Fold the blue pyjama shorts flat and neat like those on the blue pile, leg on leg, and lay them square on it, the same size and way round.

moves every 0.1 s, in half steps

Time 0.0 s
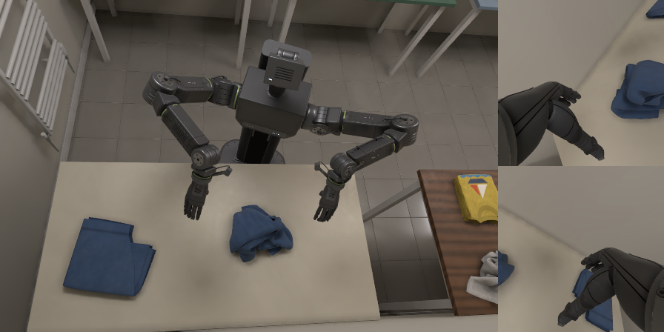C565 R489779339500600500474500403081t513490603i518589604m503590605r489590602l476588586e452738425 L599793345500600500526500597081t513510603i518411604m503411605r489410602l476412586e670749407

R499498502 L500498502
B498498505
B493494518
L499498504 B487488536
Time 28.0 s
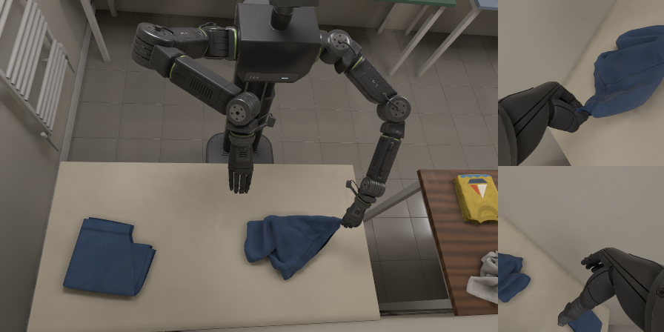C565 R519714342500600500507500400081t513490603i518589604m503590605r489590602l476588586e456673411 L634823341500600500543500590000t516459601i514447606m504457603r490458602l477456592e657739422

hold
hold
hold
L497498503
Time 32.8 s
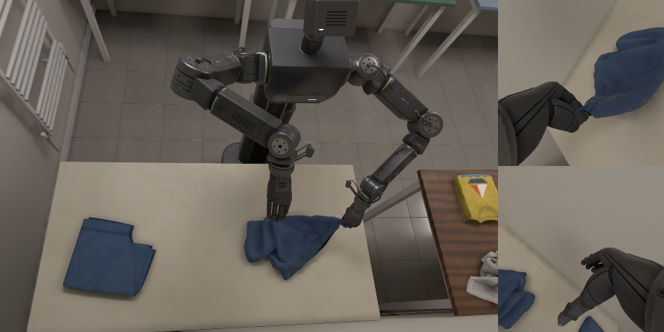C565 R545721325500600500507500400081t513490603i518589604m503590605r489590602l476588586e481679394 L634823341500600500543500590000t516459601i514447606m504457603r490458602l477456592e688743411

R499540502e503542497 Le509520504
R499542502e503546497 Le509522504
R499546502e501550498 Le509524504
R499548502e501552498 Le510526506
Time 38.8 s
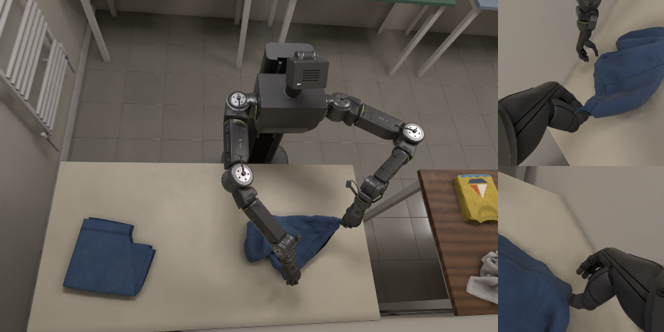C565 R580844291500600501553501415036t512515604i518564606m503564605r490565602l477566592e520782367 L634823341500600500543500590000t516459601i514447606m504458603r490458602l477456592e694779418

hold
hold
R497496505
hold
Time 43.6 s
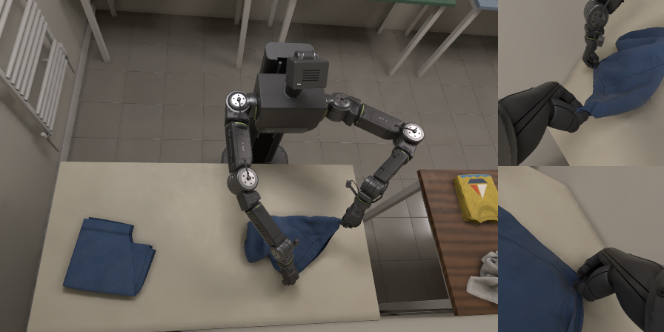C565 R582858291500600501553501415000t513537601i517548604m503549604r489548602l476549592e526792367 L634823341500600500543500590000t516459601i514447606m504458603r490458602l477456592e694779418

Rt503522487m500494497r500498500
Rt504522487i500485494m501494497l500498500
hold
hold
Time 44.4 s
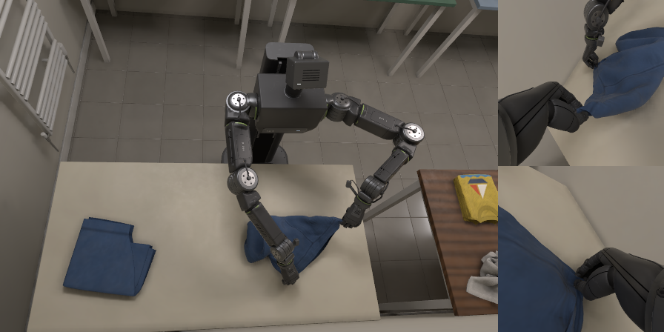C565 R582858291500600500553500415000t514539601i519548605m504547604r489546603l477547592e526792367 L634823341500600500543500590000t516459601i514447606m504458603r490458602l477456592e694779418

Rl500499500
Ri494484493m500493497r500498500l500499500
Rt502522487m500492497l500498500
hold
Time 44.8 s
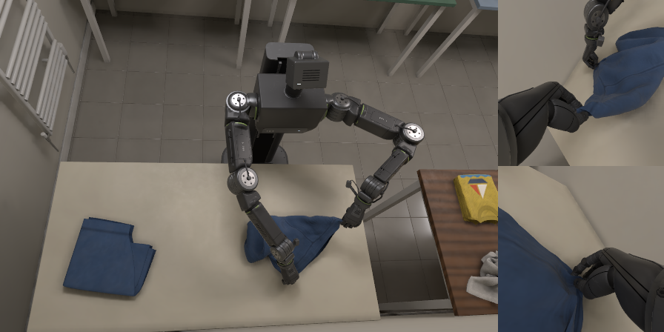C565 R582858291500600500553501415000t515540601i525546605m503547605r489543603l477545592e526792367 L634823341500600500543500590000t516459601i514447606m504457603r490458602l477456592e694779418

Rm501492496
Rt502523486r500499499
R495496503 L496496501
R489484507 L497492503
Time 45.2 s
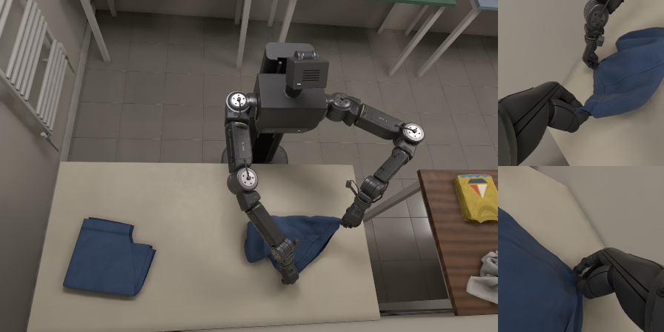C565 R582858291500600501553501415000t515540601i525546605m504547605r489542602l477544592e526792367 L634823341500600500543500590000t516459601i514447606m504457603r490458602l477456592e694779417

R484472510498502500500 L495488503500498500500
R481462513 L493486504500496500500
R478454518500504498500 L493482504
R476450520 L493480504500496498500
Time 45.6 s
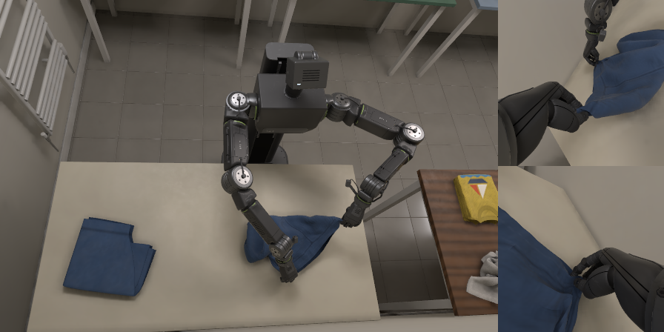C565 R579852292500600500552500415000t515541601i525546605m504547605r489542602l477544592e521786367 L633821341499600500542500591000t516459601i514447606m504458603r490458602l477456592e694778417

R473446523500504500500 L491478506500496498500
R469442526500504500500 L489476507500496500500
R466438531500504500500e450440508 L489474507500496500500
R463436534502504500500 L489472507500494500500
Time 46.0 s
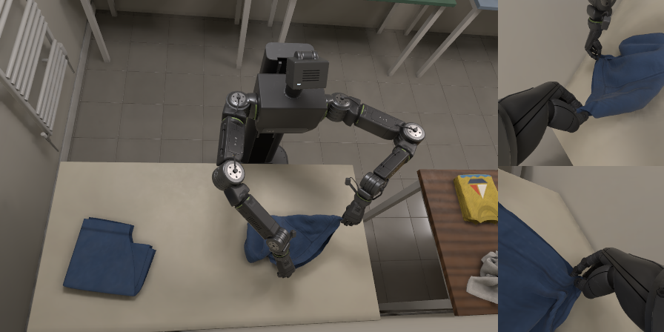C565 R574843296500600499550499413000t514541601i525546605m504547605r489542602l477544592e512778367 L632817341500600501540500592000t516459601i514447606m504458603r490458602l477456592e694777417

R462432538502504500500 L487470507
R459430541502504500500 L485470508500494500500
R458426545500506500500 L486468510500494500500
R456426548500506500500 L486466510500492500500
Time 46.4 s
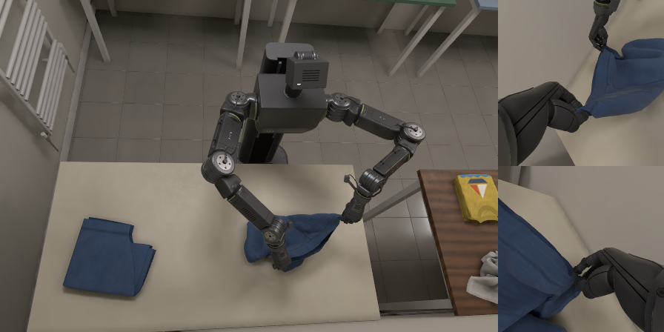C565 R568831302500600499548499412000t514541601i525546605m504547605r489542602l477544592e502767370 L630812342500600501537500593000t516459601i514447606m504458603r490458602l477456592e693776416

R455424552500508500500 L486464510500490498500
R452424555502510500500 L484462510500488498500
R451422561502512500500 L484462512500488500500
R450424566502512500500 L482462512500488500500
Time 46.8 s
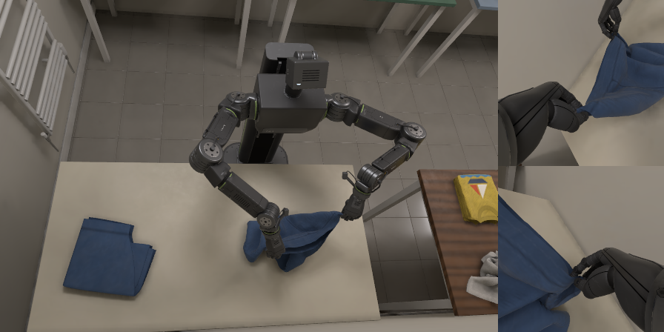C565 R560819311501600499542499409000t514541601i525546605m504547605r489542602l477544592e492758376 L628807344500600500531500595000t516459601i514447606m504458603r490458602l477456592e692773414

R451424570500512502500e442450549 L483462514500488500500
R452426573500510502500e445452553 L483462514500488500500
R452430575502510501500t503522487 L483462514500488500500e489472490
R452434575502510500500 L483462516500488500500e490466494
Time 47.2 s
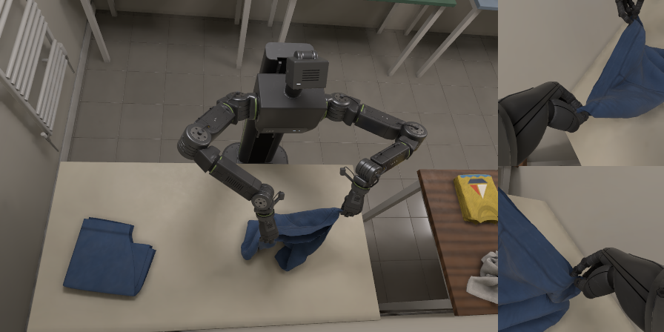C565 R552807323500600499537499407000t514541601i525546605m504547605r489542602l477544592e482750385 L625801346500600500524500597000t516459601i514447606m504458603r490458602l477456592e691770413

R454436575502510500500 L483464516500488500500e489460497
R456438574502510500500m500491496l500499500 L485464516500490500500e489462498
R458442572502508501500 L487466513500490500500e489466497
R461446567502508501500 L487468513500492500500e489470497
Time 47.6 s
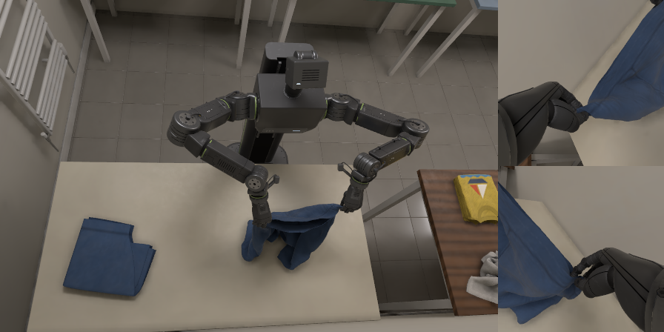C565 R545798335501600500532499405000t514542601i525546605m503548605r489542602l476543592e473747394 L623795348500600500518500598000t516459601i514447606m504458603r490458602l477456592e690764413

R466452562500508502500 L489472513500492500500e489470498
R468458555 L488476511500492498500e492472500
R474466545500504500500 L492480510e492476500
R484478529 L494486508
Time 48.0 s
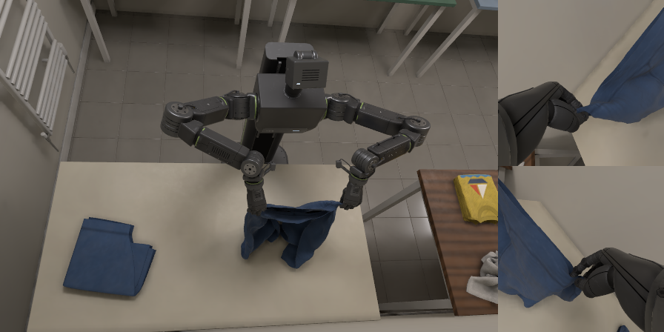C565 R540792342500600499529499404000t513542601i525546605m503548605r489542602l476543592e467746402 L621792349500600500514500599000t516459601i514447606m504458603r490458602l477456592e688759413

R493488514502502500500
hold
R500498502
hold
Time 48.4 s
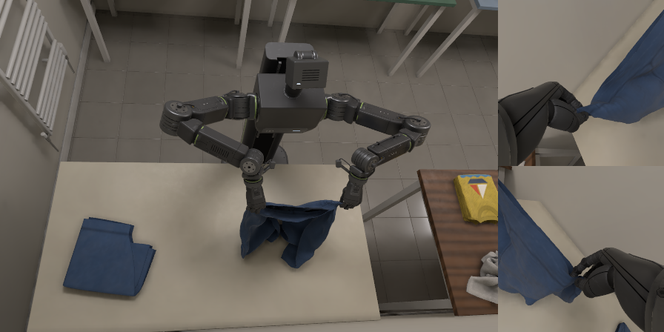C565 R539790344500600500528500404000t513542601i525546605m503548605r489542602l476543592e466745403 L621791349501600500514500599000t516459601i514447606m504458603r490458602l477456592e688758413

hold
hold
hold
L502500501
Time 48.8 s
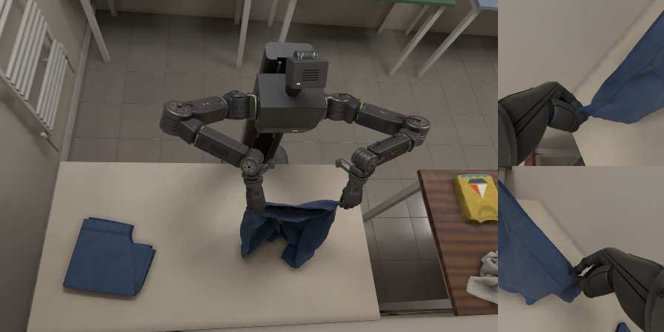C565 R539790344500600500528500404000t513542601i525546605m503548605r489542602l476543592e466745403 L621791350501600500514500599000t516459601i514447606m504458603r490458602l477456592e688758413

hold
hold
hold
hold
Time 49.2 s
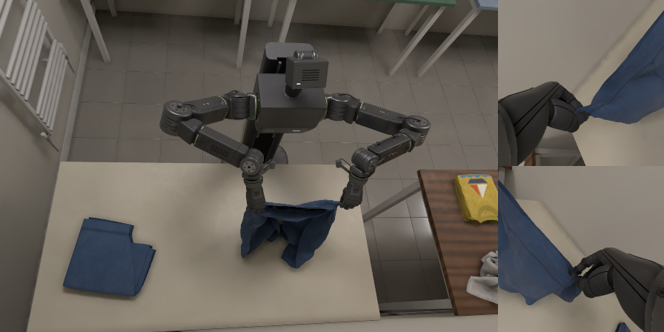C565 R539790344500600500528500404000t513542601i525546605m503548605r489542602l476543592e466745403 L621791349501600500514500599000t516459601i514447606m504458603r490458602l477456592e688758413

hold
R499494502 L500494502
R499486502e501488498 L500486502e500488500
R500474502e501476498 L500474502e500476500
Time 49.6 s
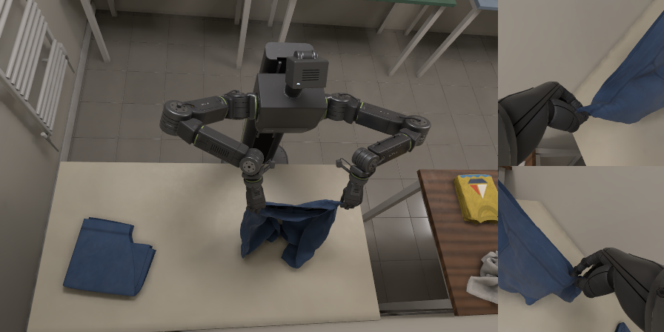C565 R539790344500600500528500404000t513542601i525546605m503548605r489542602l476543592e466745403 L621790349501600500514500599000t516459601i514447606m504458603r490458602l477456592e688758413

R500464502e501462498 L499462504e500464500
R501454504e501454498 L499452504e500454500
R499442504e502448500 L499442504e500448498
R499432502e502442500 L500432502e498442499
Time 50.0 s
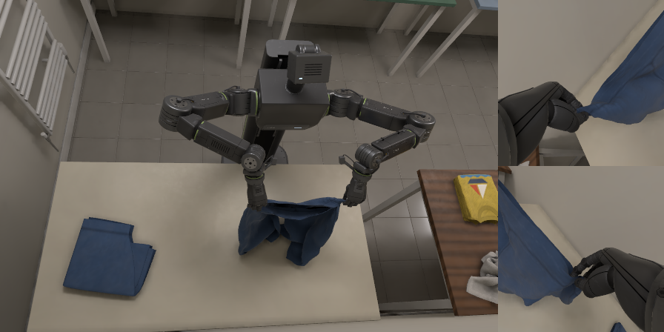C565 R539782344500600500528500404000t513542601i525546605m503548605r489542602l476543592e466738403 L621782350501600500514500599000t516459601i514447606m504458603r490458602l477456592e688751413

R499432502e502442500 L500434502e498442499
R499438502r500499500e501442498 L500438502e500444498
R500440502e501442498 L500440502e500444498
R500440502e501442498 L500440502e500442498
